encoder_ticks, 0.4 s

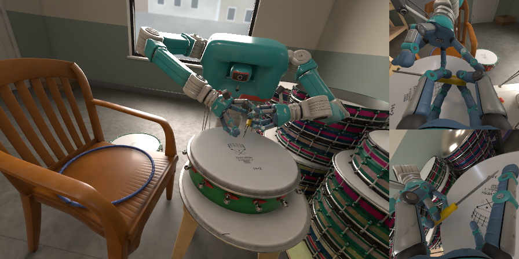R joints 94 52 -94 95 -9 13 -85, 563 -7 722, 22 89 -41, -11 -39 -91, 102, tips 0 -58 123, 96 0 109, 0 57 124, -96 0 108. L joints 56 36 -35 92 -75 58 -103, 517 20 719, -3 -93 -37, -77 -22 61, 18, tips 0 15 122, 15 0 122, 0 -16 122, -16 0 122. Torso joints 188. Camera 1123 -128 959, -88 -7 -46, -14 98 11
3115,2639,982,3129,1942,2193,1085,102,0,-58,123,96,0,109,0,57,124,-96,0,108,2679,2461,1654,3098,1199,2708,879,18,0,15,122,15,0,122,0,-16,122,-16,0,122,188

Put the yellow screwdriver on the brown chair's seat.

3114,2621,982,3121,1940,2183,1087,92,0,-53,123,96,0,109,0,52,124,-97,0,109,2679,2461,1654,3098,1199,2708,879,3,-2,-7,108,-13,3,103,-6,14,100,16,3,98,188
